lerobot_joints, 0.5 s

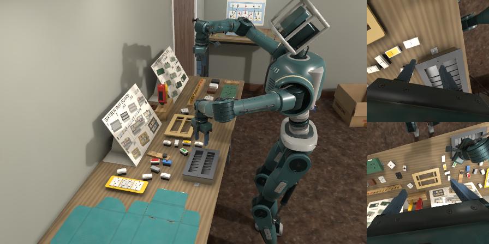R joints 119 12 -98 70 -63 98 -122, 490 -31 418, 0 0 -100, 0 100 0, 110. L joints 91 36 -115 100 -93 66 -61, 445 160 91, -1 -1 -100, -82 57 1, 60. Torso joints 472. Base. Camera 177 1482 1047, 23 -82 -53, -97 -26 -2
{"right_j1.pos": 118.9, "right_j2.pos": 11.9, "right_j3.pos": -97.5, "right_j4.pos": 70.2, "right_j5.pos": -62.9, "right_j6.pos": 98.3, "right_j7.pos": -121.6, "right_grip.pos": 100, "left_j1.pos": 90.9, "left_j2.pos": 36.5, "left_j3.pos": -114.9, "left_j4.pos": 99.8, "left_j5.pos": -92.5, "left_j6.pos": 65.8, "left_j7.pos": -61.2, "left_grip.pos": 55, "t1.pos": 472.2, "forward.pos": 0.0, "left.pos": 0.0, "turn_left.pos": 0.0}

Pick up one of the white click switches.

{"right_j1.pos": 118.9, "right_j2.pos": 11.9, "right_j3.pos": -97.5, "right_j4.pos": 70.3, "right_j5.pos": -62.9, "right_j6.pos": 98.3, "right_j7.pos": -121.5, "right_grip.pos": 100, "left_j1.pos": 87.0, "left_j2.pos": 26.0, "left_j3.pos": -112.4, "left_j4.pos": 89.5, "left_j5.pos": -92.0, "left_j6.pos": 66.1, "left_j7.pos": -33.3, "left_grip.pos": 55, "t1.pos": 472.2, "forward.pos": 0.0, "left.pos": 0.0, "turn_left.pos": 0.0}
